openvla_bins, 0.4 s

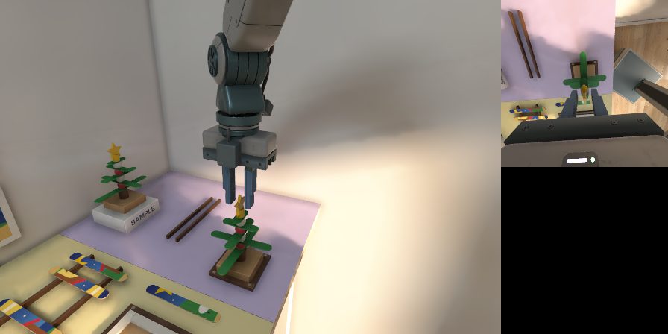R -19 55 463, -1 92 40, 91 17 -38, 26. Camera 392, 1 -92 -40

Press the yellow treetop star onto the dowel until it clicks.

129 75 105 128 128 128 59
